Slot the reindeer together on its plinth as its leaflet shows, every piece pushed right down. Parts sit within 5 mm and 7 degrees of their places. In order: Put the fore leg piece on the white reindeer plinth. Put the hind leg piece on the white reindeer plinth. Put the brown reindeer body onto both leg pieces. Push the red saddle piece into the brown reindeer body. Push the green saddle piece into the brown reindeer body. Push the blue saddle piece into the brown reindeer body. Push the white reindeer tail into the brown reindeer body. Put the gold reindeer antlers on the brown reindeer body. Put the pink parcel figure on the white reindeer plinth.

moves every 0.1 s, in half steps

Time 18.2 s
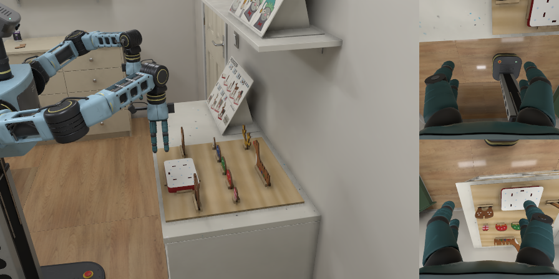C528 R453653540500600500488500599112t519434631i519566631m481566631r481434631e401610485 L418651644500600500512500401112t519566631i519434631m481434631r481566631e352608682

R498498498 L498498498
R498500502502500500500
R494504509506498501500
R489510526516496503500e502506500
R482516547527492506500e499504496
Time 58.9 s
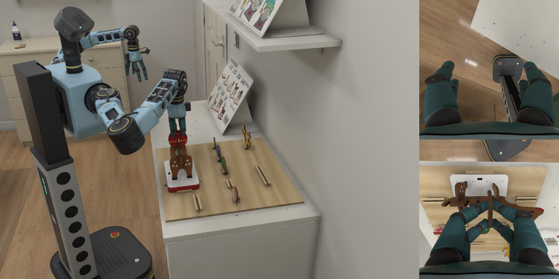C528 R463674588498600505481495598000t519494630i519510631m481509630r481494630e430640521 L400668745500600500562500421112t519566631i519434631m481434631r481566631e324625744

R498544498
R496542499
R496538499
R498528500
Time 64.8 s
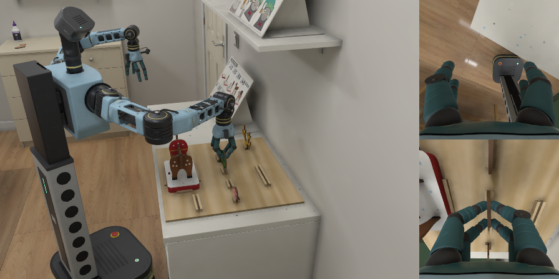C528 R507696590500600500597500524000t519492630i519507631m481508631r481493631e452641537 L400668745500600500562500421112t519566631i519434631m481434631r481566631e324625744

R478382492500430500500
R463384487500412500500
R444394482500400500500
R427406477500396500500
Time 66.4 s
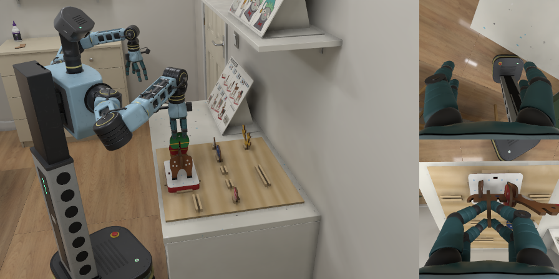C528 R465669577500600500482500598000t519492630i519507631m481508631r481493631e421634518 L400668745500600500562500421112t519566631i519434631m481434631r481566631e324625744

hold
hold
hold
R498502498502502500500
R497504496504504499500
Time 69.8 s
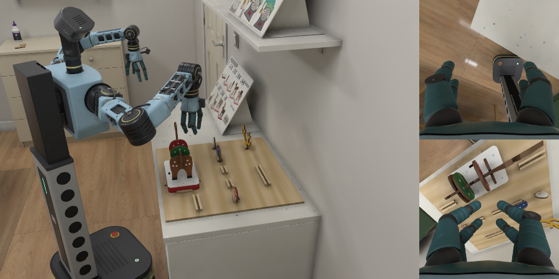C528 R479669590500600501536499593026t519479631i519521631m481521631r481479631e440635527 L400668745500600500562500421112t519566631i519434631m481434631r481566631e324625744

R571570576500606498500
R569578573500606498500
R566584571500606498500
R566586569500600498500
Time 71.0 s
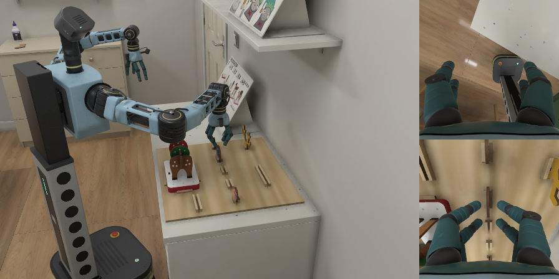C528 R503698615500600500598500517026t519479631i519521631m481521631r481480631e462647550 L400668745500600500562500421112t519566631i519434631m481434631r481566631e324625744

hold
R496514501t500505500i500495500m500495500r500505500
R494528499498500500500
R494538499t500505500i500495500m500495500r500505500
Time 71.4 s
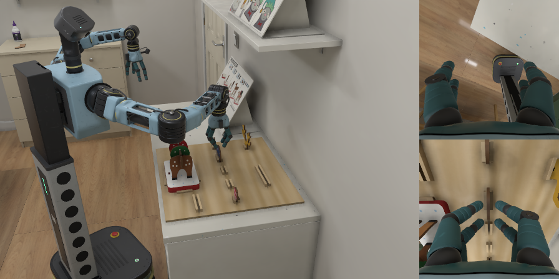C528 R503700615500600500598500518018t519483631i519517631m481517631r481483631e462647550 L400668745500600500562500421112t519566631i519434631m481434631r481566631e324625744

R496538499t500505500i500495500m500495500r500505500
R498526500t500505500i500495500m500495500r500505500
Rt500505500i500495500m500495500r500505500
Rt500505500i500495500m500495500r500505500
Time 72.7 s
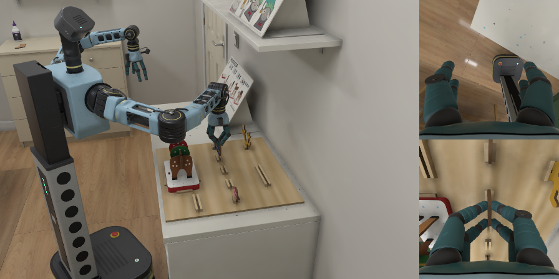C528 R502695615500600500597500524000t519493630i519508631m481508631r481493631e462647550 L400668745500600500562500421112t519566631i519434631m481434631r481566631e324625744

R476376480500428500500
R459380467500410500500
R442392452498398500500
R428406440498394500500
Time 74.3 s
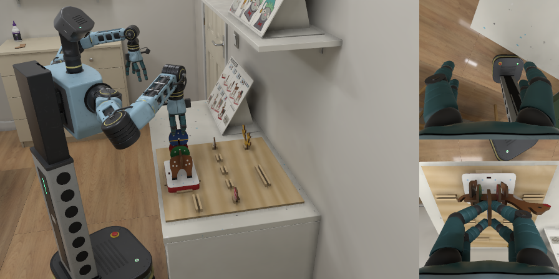C528 R464668583500600499482501598000t519493630i519508631m481508631r481493631e426635520 L400668745500600500562500421112t519566631i519434631m481434631r481566631e324625744

hold
hold
hold
R497502496506500499500
R499504494510500498500t500521487i500465474m500465473
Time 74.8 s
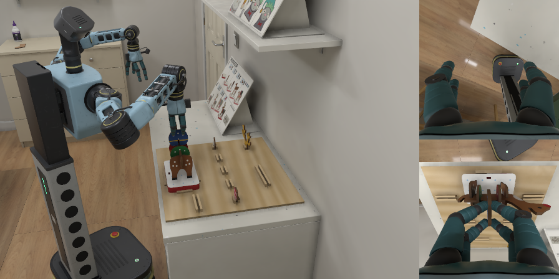C528 R464668583500600501482499598000t519493630i519508631m481508631r481493631e426635520 L400668745500600500562500421112t519566631i519434631m481434631r481566631e324625744

R497508494510498498500
R497514496
R498524498
R498534500
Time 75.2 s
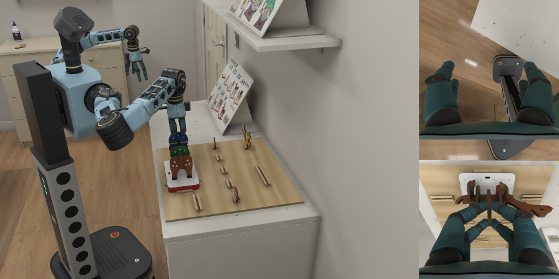C528 R464671582501600504481496598000t519493630i519508631m481508631r481493631e422635518 L400668745500600500562500421112t519566631i519434631m481434631r481566631e324625744

R498540500
R498544498
R498542498
R498538498
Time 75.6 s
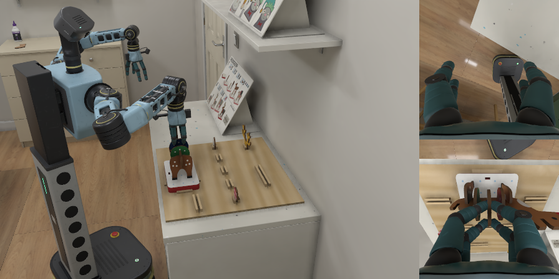C528 R464679582500600504481496598000t519493630i519508631m481508631r481493631e420634518 L400668745500600500562500421112t519566631i519434631m481434631r481566631e324625744

R498528500
R498518500
hold
hold
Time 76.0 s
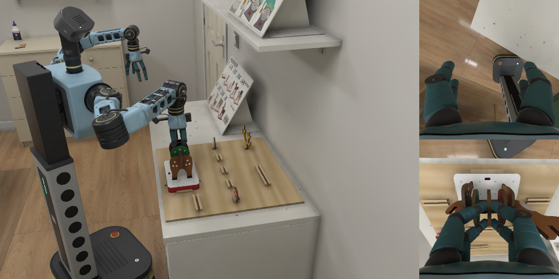C528 R464682582501600504481496598000t519493630i519508631m481508631r481493631e420634518 L400668745500600500562500421112t519566631i519434631m481434631r481566631e324625744

hold
R498500498t500516491i500472482m500472481r500527482
Rt500506497i500490495m500490495r500510495
Rt500499500i500501500m500501500r500499500
Rt500497500i500503500m500503500r500497500
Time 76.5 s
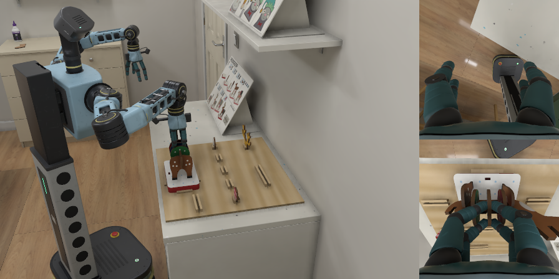C528 R464682582501600504481496598002t519492630i519510631m481509631r481491631e419634518 L400668745500600500562500421112t519566631i519434631m481434631r481566631e324625744

R498498500t500495500i500505500m500505500r500495500
R498492500t500492501i500507500m500508500r500491500
R498468498t500490501i500508500m500509500r500490500
R502442502500502500500t500490501i500509500m500509500r500490500
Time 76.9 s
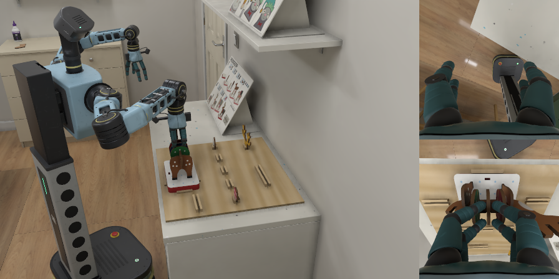C528 R464680582501600504481496598013t519485630i519514630m481514631r481485630e420634518 L400668745500600500562500421112t519566631i519434631m481434631r481566631e324625744

R517420515500514500500t500492501m500507500r500494500e554508518
R537414536500532502500t500500501i500501500m500501500r500500501
R563444564500558502500t500503500i500498500m500498500r500502500
R581484585498582502500t500504500
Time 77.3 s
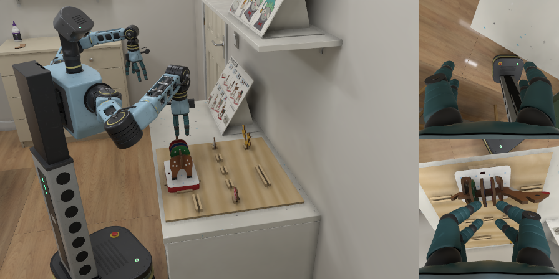C528 R469668587501600504496496600022t519481631i519519630m481519631r481481631e431635522 L399667745500600500562500421112t519566631i519434631m481434631r481566631e324625744

R586526600498598502500i500498501r500502500
R579552605498604502500
R567570608498606500500
R557580607498606500500
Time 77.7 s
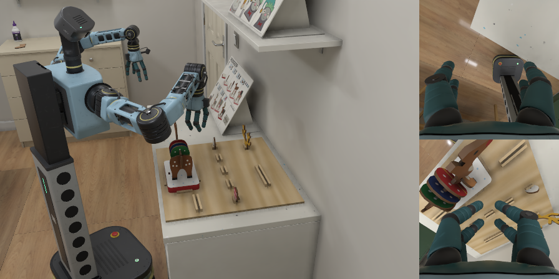C528 R483674604500600502551499586018t519483631i519517631m481517631r481483631e451639536 L400668745500600500562500421112t519566631i519434631m481434631r481566631e324625744

R553584608500606500500
R551588609500606500500
R550588607500600498500e555538600
R550588603500588498500
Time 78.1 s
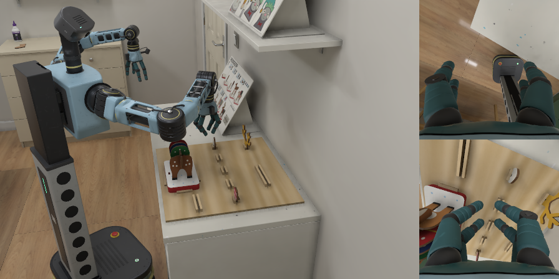C528 R492688621499600500591501542018t519483631i519517631m481517631r481483631e463646552 L400668745500600500562500421112t519566631i519434631m481434631r481566631e324625744

R545576589500560498500
R538564570
R523540545
R510522521
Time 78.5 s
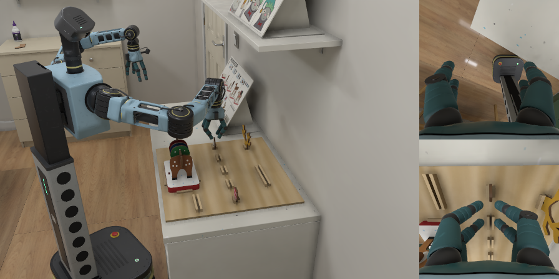C528 R499700634498600499598502517018t519483631i519517631m481517631r481483631e468651565 L400668745500600500562500421112t519566631i519434631m481434631r481566631e324625744

hold
hold
hold
hold
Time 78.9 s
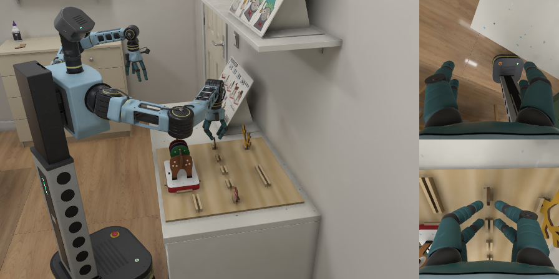C528 R499701635499600500598501517018t519483631i519517631m481517631r481483631e468651565 L400668745500600500562500421112t519566631i519434631m481434631r481566631e324625744

R498510498t500505500i500494500m500496501r500505500
R498522498500500498500
R497532496t500505500i500494500m500496500r500505500
R498532498t500505500i500494500m500494500r500505500
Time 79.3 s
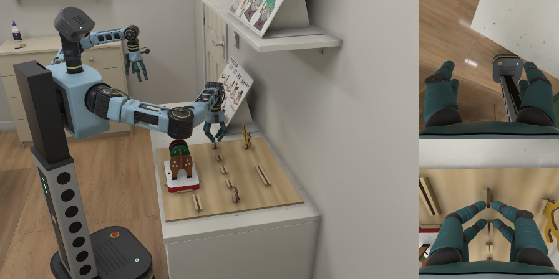C528 R499704635500600500598500517007t519488631i519511631m481514631r481488631e467652565 L400668745500600500562500421112t519566631i519434631m481434631r481566631e324625744

R498524498t500505500i500494500m500494500r500505500
Rt500505500i500494500m500495500r500505500
Rt500500499i500499499m500494500r500505500
Rt500503499i500495498m500498499r500501499
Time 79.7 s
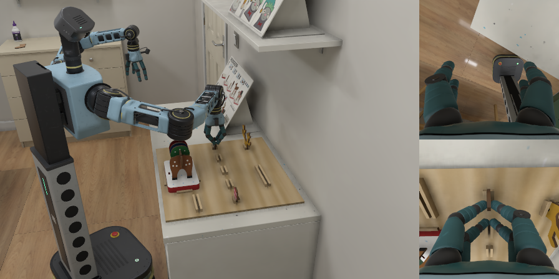C528 R499707635500600500598500517003t519490632i519510632m481507631r481493631e467653565 L400668745500600500562500421112t519566631i519434631m481434631r481566631e324625744

Rt500512494i500481490m500485492r500514492
R498494498t500521489i500469481m500473482r500526483
R498472498t500526484i500462471m500467474r500533475
R498442498500496500500i500462472m500468476r500532476
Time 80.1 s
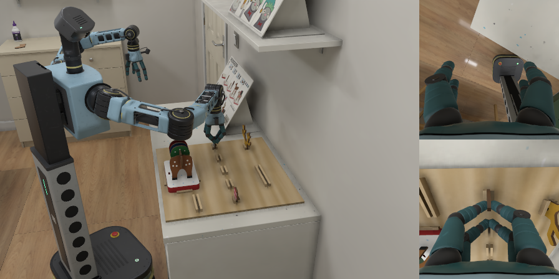C528 R499705635500600500598500517000t519492630i519508631m481505629r481495629e467653565 L400668745500600500562500421112t519566631i519434631m481434631r481566631e324625744

R497406494500480500500
R493378485500462500500
R482370461500438500500
R471376432500422500500
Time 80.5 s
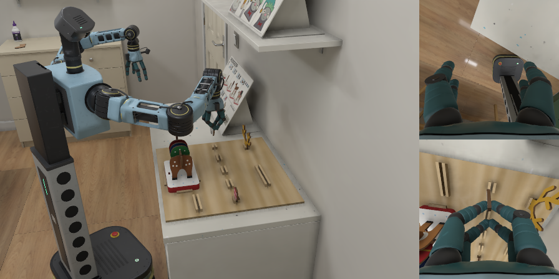C528 R498686631501600501592499540000t519492630i519508631m481505629r481495629e468648563 L400668745500600500562500421112t519566631i519434631m481434631r481566631e324625744

R460396404498410500500
R452414383498406500500
R447430371498404500500
R445438368498404500500
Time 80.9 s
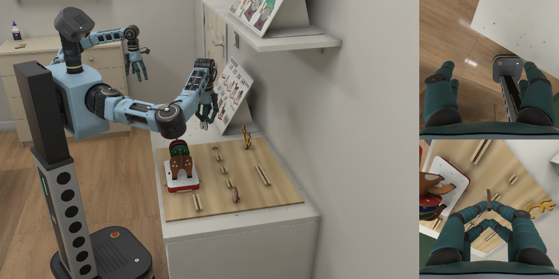C528 R490671613502600501558498581000t519493630i519508631m481505629r481495629e461642548 L400668745500600500562500421112t519566631i519434631m481434631r481566631e324625744

R444448364496404503500
R444458362496406503500
R441472358496406503500
R441484356496410501500e373476410
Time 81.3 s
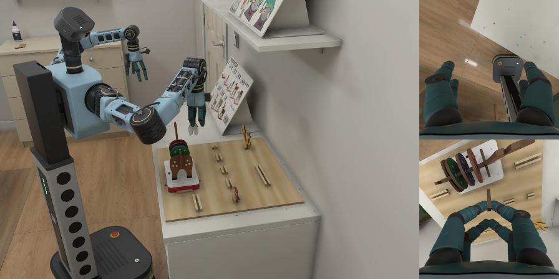C528 R481665590501600501508499600000t519493630i519508631m481505629r481495629e445636530 L400668745500600500562500421112t519566631i519434631m481434631r481566631e324625744

R439492357498430500500e359480421
R442502364498456502500e354476436
R454520395e374468458
R469536433498492502500t500524486i500462471e410472478
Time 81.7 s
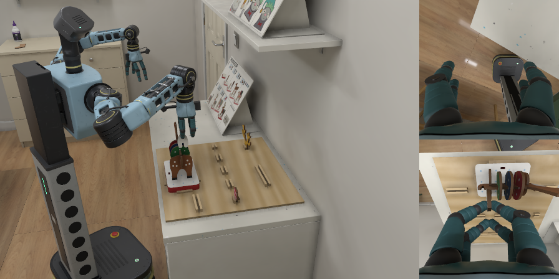C528 R473666569501600501483499599000t519493630i519508631m481505629r481495629e421632518 L399667745500600500562500421112t519566631i519434631m481434631r481566631e324625744

R486534466e451482491
R493520487
hold
hold
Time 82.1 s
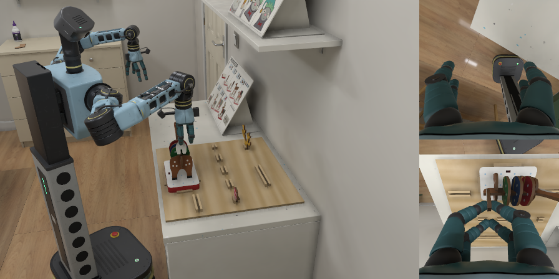C528 R472670567500600500482500598000t519492630i519508631m481505629r481495629e415630517 L400668745500600500562500421112t519566631i519434631m481434631r481566631e324625744

hold
hold
R498502498506500501500
R497506496513500504500
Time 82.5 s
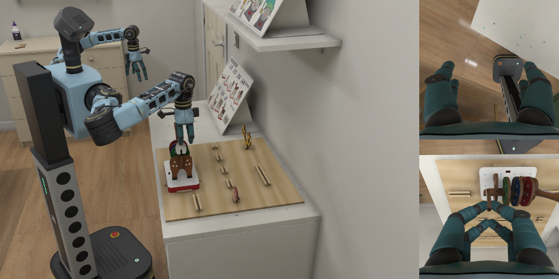C528 R472670567500600502482498598000t519492630i519508631m481505629r481495629e415630517 L400668745500600500562500421112t519566631i519434631m481434631r481566631e324625744

R497510496513500504500
R497514496
R498520498
R498526500
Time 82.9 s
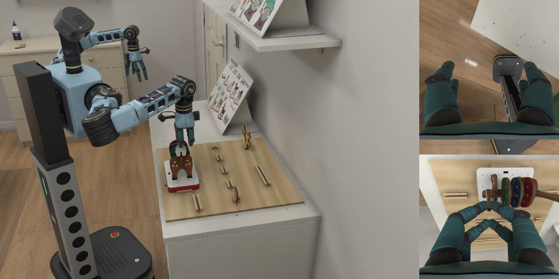C528 R471673566498600507482493598000t519492630i519508631m481505629r481495629e413631517 L400668745500600500562500421112t519566631i519434631m481434631r481566631e324625744

R498532500
R496536501
R498532498
R498528498
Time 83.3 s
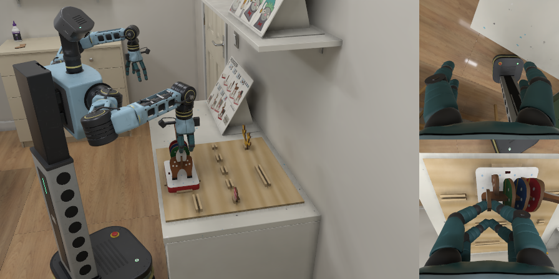C528 R471679566498600506482493598000t519492630i519508631m481505629r481495629e412631517 L400668745500600500562500421112t519566631i519434631m481434631r481566631e324625744

R498522498
R498516500
R498510500
hold
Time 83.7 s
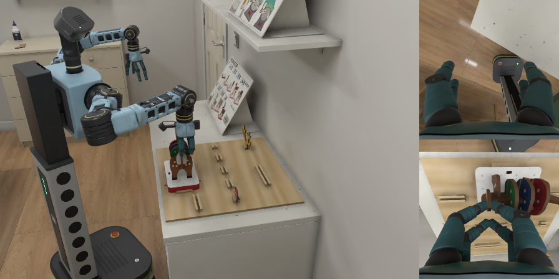C528 R471681566498600506482493598000t519492630i519508631m481505629r481495629e412630517 L400668745500600500562500421112t519566631i519434631m481434631r481566631e324625744

hold
R498502498
hold
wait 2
Rt500512494i500478488m500482490r500518490
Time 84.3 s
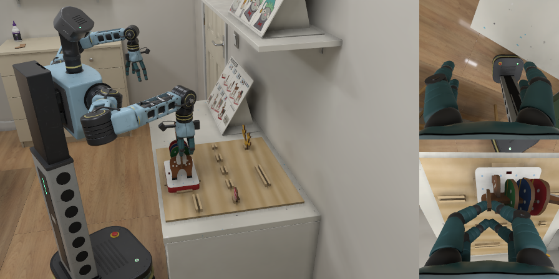C528 R471681566498600507482493598000t519492630i519508631m481505629r481495629e412630517 L400668745500600500562500421112t519566631i519434631m481434631r481566631e324625744

Rt500499500i500499500m500499500r500499500
Rt500498500i500502500m500502500r500498500
Rt500496500i500504500m500504500r500496500
R498500498t500490500i500512499m500511500r500491500
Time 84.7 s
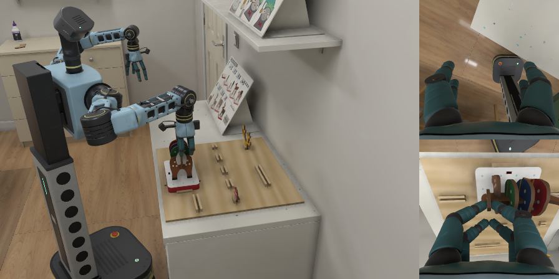C528 R471681566498600506482493598005t519489630i519510631m481508630r481491630e411630517 L400668745500600500562500421112t519566631i519434631m481434631r481566631e324625744

R498494500t500484500i500517499m500514501r500486501
R500470502t500484500i500516499m500513501
R506444509500502500500t500491501i500507500r500492501
R529438537500518500500t500500501i500501500
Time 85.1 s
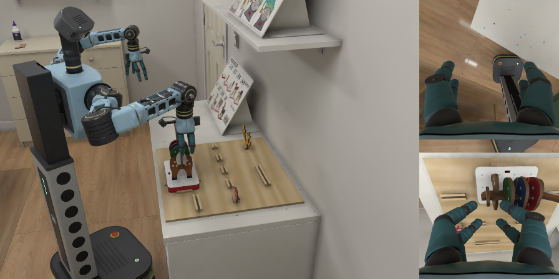C528 R472676567499600506483493598036t519473631i519525631m481522631r481479631e412630517 L400668745500600500562500421112t519566631i519434631m481434631r481566631e324625744

R558450571500536502500t500503500i500498500r500498500
R583474598501558506500t500504500m500501500
R597496614501574506500t500502500r500499500
R600510622501582506500
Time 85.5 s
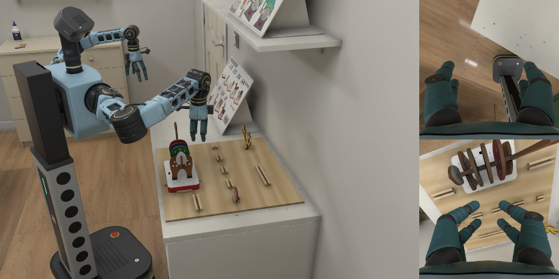C528 R486672583497600506516494599031t519477631i519524631m481523631r481477631e433632523 L400668745500600500562500421112t519566631i519434631m481434631r481566631e324625744

R598518624501586506500
R596522624503588506500
R598526622501588504500e611554614
R598530622501588504500
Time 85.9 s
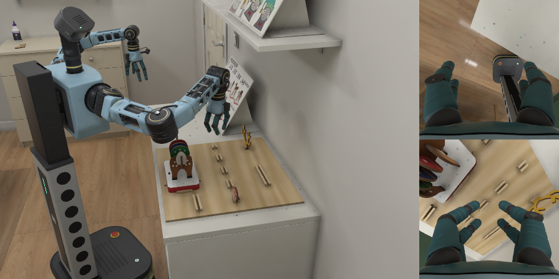C528 R503675603496600508561496579031t519477631i519524631m481523631r481477631e455641539 L400668745500600500562500421112t519566631i519434631m481434631r481566631e324625744

R598532622501588504500
R598532622501588504500
R596534620501586504500
R595538618498576502500
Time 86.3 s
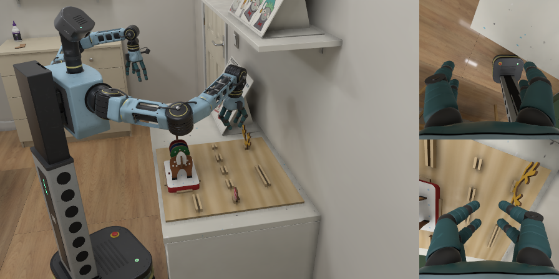C528 R519681623496599510591500541031t519477631i519524631m481523631r481477631e467646563 L400668745500600500562500421112t519566631i519434631m481434631r481566631e324625744

R590540613500564500500
R577542596500542498500
R558540573
R534528542
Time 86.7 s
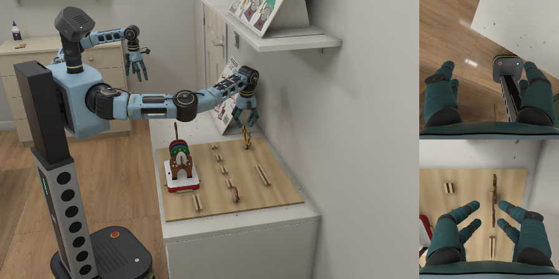C528 R532688638496599510598502519031t519477631i519524631m481523631r481477631e471645588 L400668745500600500562500421112t519566631i519434631m481434631r481566631e324625744

R516514519
hold
hold
R498500500500500498500
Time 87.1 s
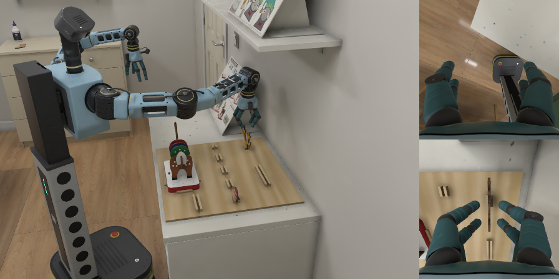C528 R534689639498599510598500518031t519477631i519524631m481523631r481477631e470645593 L400668745500600500562500421112t519566631i519434631m481434631r481566631e324625744

hold
hold
R495520497t500505500i500496500m500495500r500505500
R497544494
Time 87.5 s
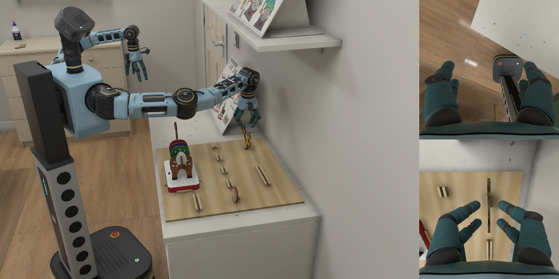C528 R533691640498600510598500518027t519479631i519522631m481521631r481479631e470645593 L400668745500600500562500421112t519566631i519434631m481434631r481566631e324625744

R497572494t500505500i500496500m500495500r500505500
R497588496t500505500i500496500m500495500r500505500
R497586496t500505500i500496500m500495500r500505500
R498572498t500505500i500496500m500495500r500505500
